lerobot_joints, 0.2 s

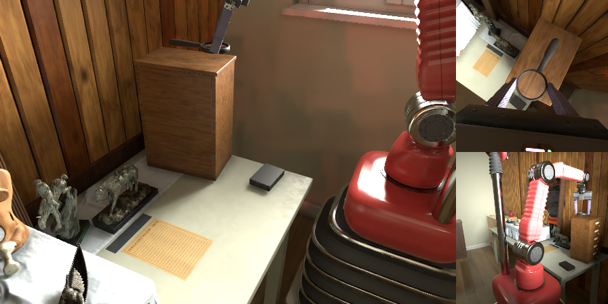R joints -8 10 84 7 68 -20, 607 117 1156, 29 16 -95, 45 -89 -1, 84. Camera 124 983 1416, 38 -76 -53, -89 -46 2
{"j1.pos": -8.3, "j2.pos": 10.2, "j3.pos": 83.9, "j4.pos": 7.0, "j5.pos": 68.1, "j6.pos": -20.2, "grip.pos": 65}

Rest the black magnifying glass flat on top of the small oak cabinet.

{"j1.pos": -7.0, "j2.pos": 14.6, "j3.pos": 79.1, "j4.pos": 7.4, "j5.pos": 68.1, "j6.pos": -21.5, "grip.pos": 63}
